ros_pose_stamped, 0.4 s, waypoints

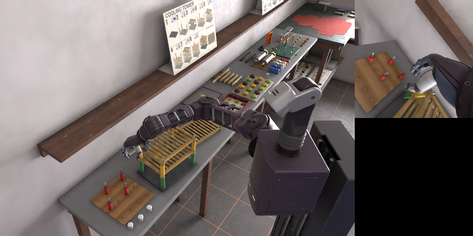R 528 -293 192, 0 1 -100, 95 -32 0, 28, tips 13 19 104, 20 59 105, 5 60 105, -8 34 55, -17 33 50. Base. Camera 374 610 1090, -2 -79 -61, -100 2 1
pose: {position: {x: 0.5279, y: -0.2929, z: 0.1920}, orientation: {x: -0.814, y: -0.581, z: -0.003, w: 0.002}}
gripper: {position: 0.0278}
thumb: {thumb_x: 0.0125, thumb_y: 0.0191, thumb_z: 0.1044}
index: {index_x: 0.0197, index_y: 0.0594, index_z: 0.1051}
middle: {middle_x: 0.0055, middle_y: 0.0598, middle_z: 0.1053}
ring: {ring_x: -0.0081, ring_y: 0.0340, ring_z: 0.0552}
little: {little_x: -0.0175, little_y: 0.0328, little_z: 0.0496}
base: {forward: 0.0000, left: 0.0000, turn_left: 0.000}

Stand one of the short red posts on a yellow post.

pose: {position: {x: 0.5942, y: -0.3308, z: 0.0992}, orientation: {x: -0.928, y: -0.373, z: -0.002, w: 0.000}}
thumb: {thumb_x: 0.0126, thumb_y: 0.0186, thumb_z: 0.1047}
index: {index_x: 0.0205, index_y: 0.0594, index_z: 0.1051}
middle: {middle_x: 0.0055, middle_y: 0.0601, middle_z: 0.1053}
little: {little_x: -0.0181, little_y: 0.0329, little_z: 0.0490}
